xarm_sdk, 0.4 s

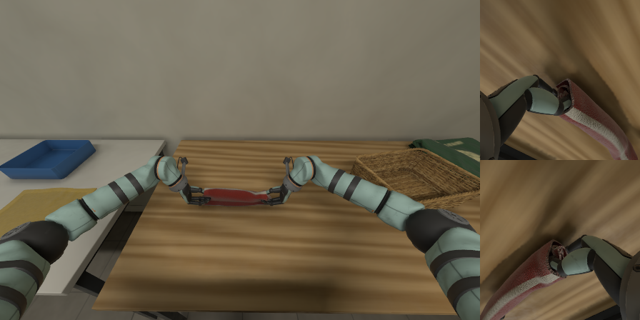R 548 -89 40, 0 93 -38, -16 -37 -91, 0, tips 34 36 101, 16 47 105, 5 38 102. L 548 119 40, 1 -92 -38, 17 -37 91, 0, tips 39 -35 100, 17 -36 103, 4 -31 99. Base. Head 0 30. Camera 172 0 543, 77 0 -64, 0 -100 0
right.set_servo_cartesian([548.3, -89.3, 39.6, -112.3, 8.7, -3.5])
right.set_gripper_position(0)
right.move_thumb(33.9, 36.4, 101.0)
right.move_index(16.2, 46.6, 105.3)
right.move_middle(5.5, 37.9, 102.3)
left.set_servo_cartesian([547.9, 119.5, 39.8, 112.6, 9.2, 4.1])
left.set_gripper_position(0)
left.move_thumb(38.8, -34.9, 100.1)
left.move_index(16.9, -36.5, 103.4)
left.move_middle(4.0, -30.8, 99.4)
base.move(0.0, 0.0, 0.0)
head.move(-0.1, 29.9)

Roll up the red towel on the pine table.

right.set_servo_cartesian([548.1, -92.3, 35.7, -113.6, 1.7, -1.1])
right.move_thumb(19.1, 64.6, 85.8)
right.move_index(15.9, 22.8, 92.5)
right.move_middle(4.4, 33.2, 99.5)
left.set_servo_cartesian([548.5, 122.7, 36.2, 113.6, 1.9, 1.6])
left.set_gripper_position(3)
left.move_thumb(19.8, -63.9, 86.1)
left.move_index(13.6, -15.4, 89.2)
base.move(-0.1, 0.0, 0.0)
head.move(-0.1, 30.1)
